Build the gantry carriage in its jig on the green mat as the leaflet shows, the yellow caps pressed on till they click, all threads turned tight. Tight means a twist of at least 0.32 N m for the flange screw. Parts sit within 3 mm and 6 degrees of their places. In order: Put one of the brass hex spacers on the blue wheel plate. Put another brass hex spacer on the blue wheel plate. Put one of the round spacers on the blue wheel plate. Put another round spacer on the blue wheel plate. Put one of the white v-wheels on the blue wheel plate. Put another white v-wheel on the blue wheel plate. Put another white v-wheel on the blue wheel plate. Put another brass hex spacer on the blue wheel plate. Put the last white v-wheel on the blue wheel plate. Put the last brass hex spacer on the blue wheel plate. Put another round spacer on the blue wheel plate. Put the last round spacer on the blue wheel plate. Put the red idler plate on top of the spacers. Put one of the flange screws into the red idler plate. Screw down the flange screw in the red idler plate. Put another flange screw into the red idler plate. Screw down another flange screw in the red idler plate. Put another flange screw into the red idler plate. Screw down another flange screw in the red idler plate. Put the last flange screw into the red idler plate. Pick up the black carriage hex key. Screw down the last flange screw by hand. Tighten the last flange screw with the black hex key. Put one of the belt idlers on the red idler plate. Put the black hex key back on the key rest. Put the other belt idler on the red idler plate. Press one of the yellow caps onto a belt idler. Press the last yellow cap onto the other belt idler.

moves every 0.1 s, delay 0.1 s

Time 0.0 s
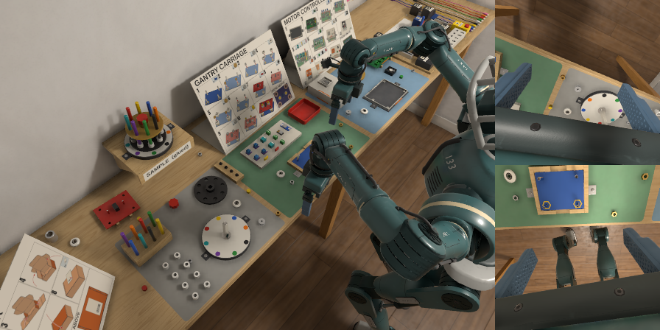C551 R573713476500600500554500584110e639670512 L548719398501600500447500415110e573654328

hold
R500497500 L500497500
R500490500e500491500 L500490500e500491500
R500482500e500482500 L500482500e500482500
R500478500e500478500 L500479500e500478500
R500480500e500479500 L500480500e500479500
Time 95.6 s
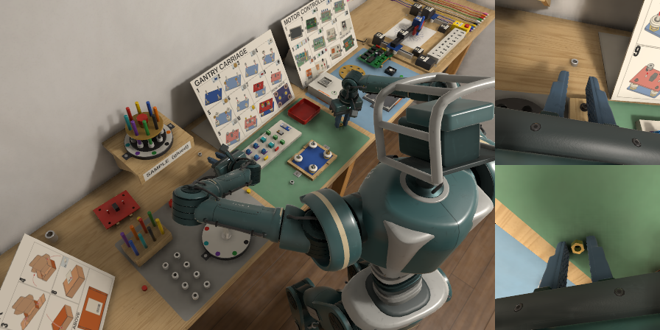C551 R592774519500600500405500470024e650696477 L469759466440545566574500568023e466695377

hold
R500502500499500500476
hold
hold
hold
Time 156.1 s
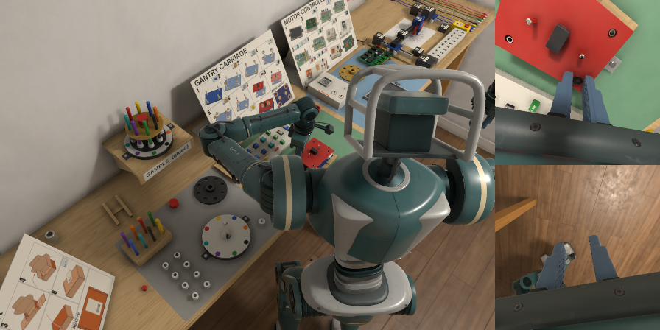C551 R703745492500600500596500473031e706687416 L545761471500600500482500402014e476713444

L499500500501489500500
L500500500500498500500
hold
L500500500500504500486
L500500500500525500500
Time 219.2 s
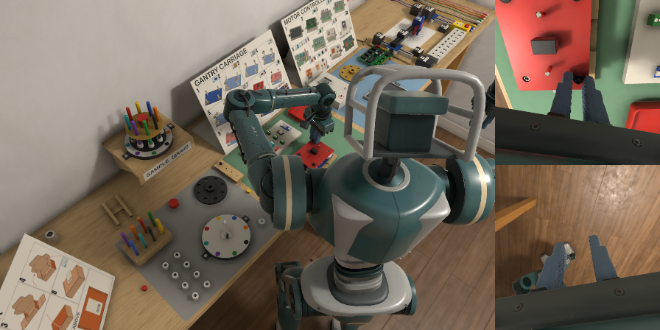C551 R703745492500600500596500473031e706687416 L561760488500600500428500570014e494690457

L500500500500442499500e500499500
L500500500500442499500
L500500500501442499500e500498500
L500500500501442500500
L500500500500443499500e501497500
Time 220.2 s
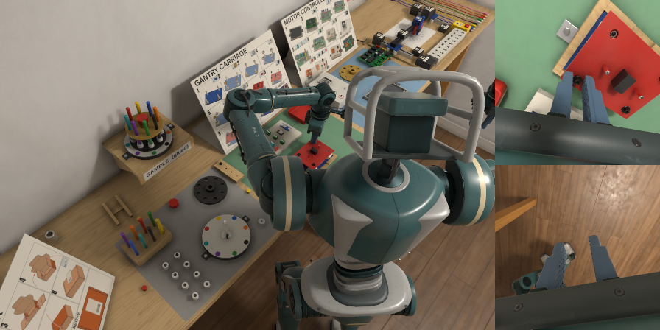C551 R703745492500600500596500473031e706688416 L561760488500600500476500403014e494689457

L500500500500535500500
L500500500499555501500e501498500
L500501500499558501500
L500501500500558501500
L500501500500558500500
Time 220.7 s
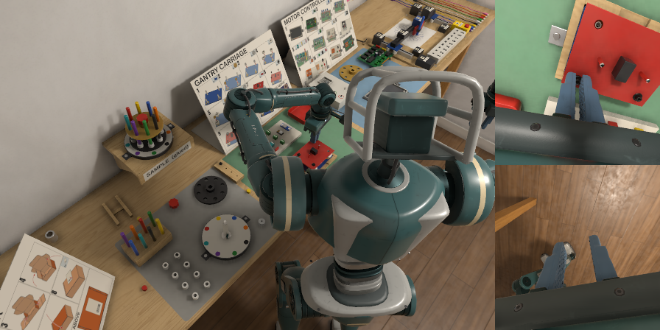C551 R703746492500600500596500473031e706688416 L560760488500600500432500427007e494689457

L500501500499557501500e500499500
L500500500499557501500
L501501500499558501500
L501501500500558501500
L501500500500558501500e500500500
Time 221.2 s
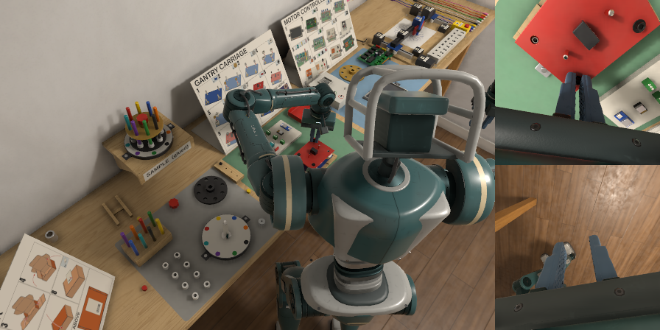C551 R703745492500600500596500473031e706687416 L560760488500600500408500538007e494690457

L501500500499558501500
L501500500499558501500e501499500
L501500500499558500500
L501500499499558500500
L501500499500558500500e501499500
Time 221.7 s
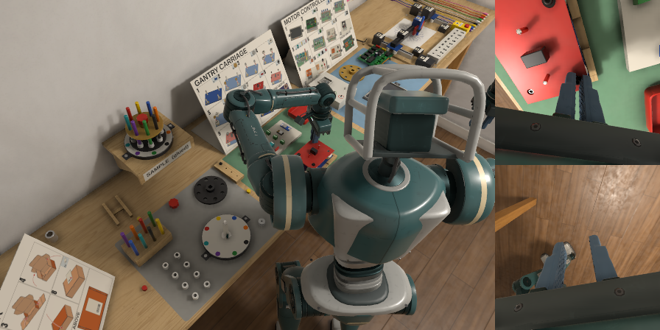C551 R703745492500600500596500473031e706687416 L560760488500600500482500598007e494690457

L501500499500558501500
L501500499499558501500
L501500499499558501500e500501500
L501500499499558500500
L501500499499558500500
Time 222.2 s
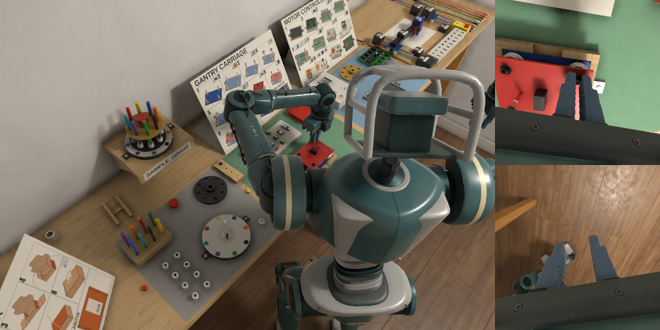C551 R703745492500600500596500473031e706687416 L560760488500600500586500551007e494691457

L501500499499558501500e499500500
L501500499499558501500
L501500499499558501500e499499500
L501501499499558500500
L500500499499554500500
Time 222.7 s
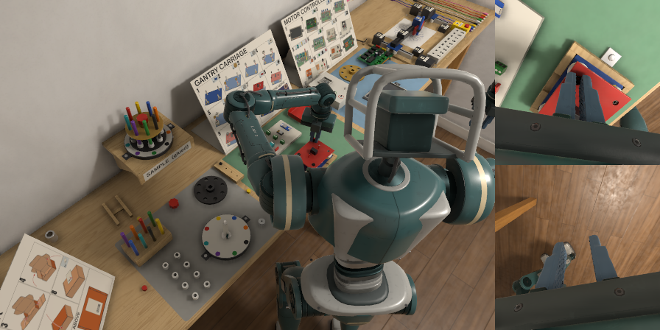C551 R703745492500600500596500473031e706687416 L560760488500600500584500445007e494691457

L500500499500533500500
L500500499500511500500
Le501497501
hold
hold
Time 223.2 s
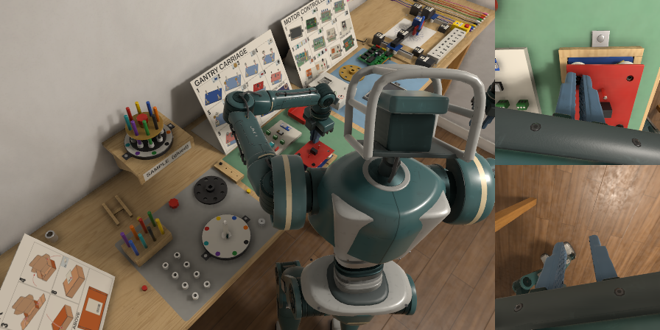C551 R703745492500600500596500473031e706687416 L560760488500600500555500416007e494691457

L501500499500475500510
L501500499500451500507e501500501
L500500500500443499500
L499500501501442499500e499499500
L499500501501442499500
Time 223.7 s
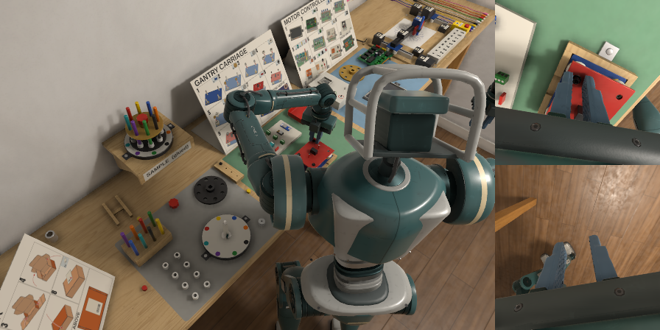C551 R703745492500600500596500473031e706687416 L561760487500600500592500461014e494691457

L500500500500442499500e500499501
L500500500500442499500
Re500501500 L500500500500443500500e501498500
L500500500500442500500
L500500500501442499500
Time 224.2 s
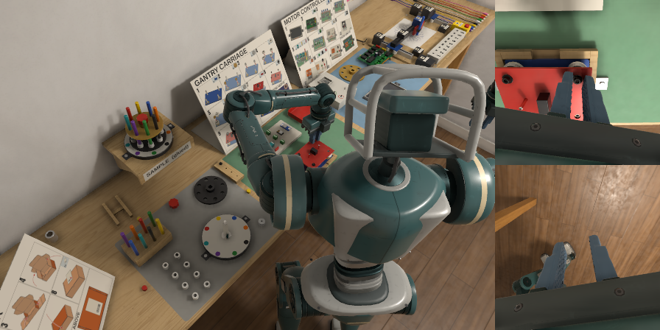C551 R703746492500600500596500473031e706687416 L560760487500600500576500565014e494691457

Re500501500 L500500500501442499500e500498500
L500500500500442499500
L500500500500443499500
L500500500500443499500e501497500
L500500500500442500500
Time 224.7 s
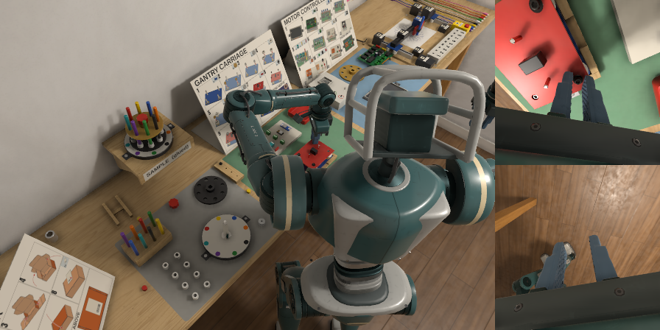C551 R703745492500600500596500473031e706687416 L561761488500600500476500597014e494691457

L500500500500442500500
L500500500501442499500
L500500500501442499500e500497500
L500500500500442499500
L500500500500442499500
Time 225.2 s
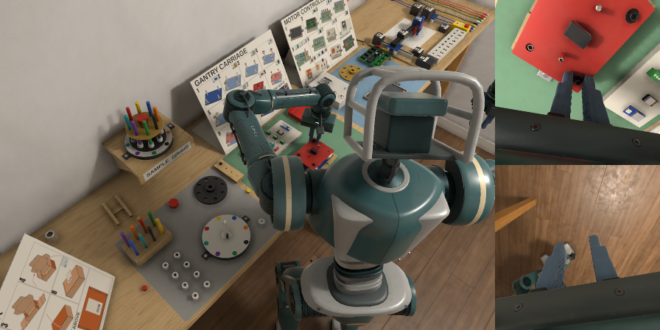C551 R703745492500600500596500473031e706687416 L561760488500600500402500522014e494690457

L500501500500442499500e500500500
L500500500501442499500
L500500500501443500500
Re500501500 L500500500500443499500e501498500
L500500500500442499500
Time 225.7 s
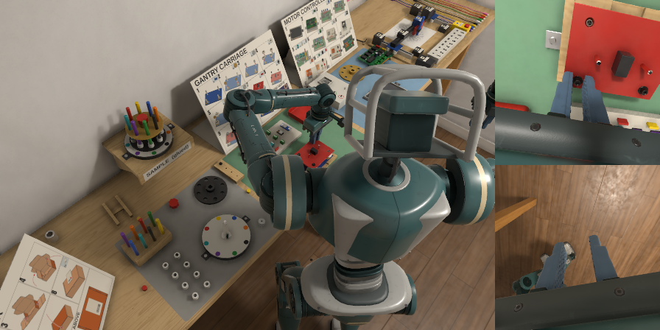C551 R703745492500600500596500473031e706687416 L561761488500600500437500422014e494690457

L500499500500450499486
L500500500500491500500
L500500500500535501500e500499500
L500501500500555501500
L500501500500558500500e500500500
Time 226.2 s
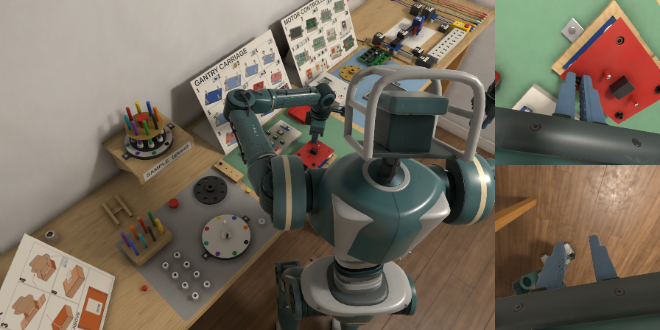C551 R703745492500600500596500473031e706686416 L561760488500600500459500409007e494690457

L500501500499558500500
L500501500499558501500
Re500501500 L500501500500558501500e501500500
L500500500500558501500
L501500500500557501500
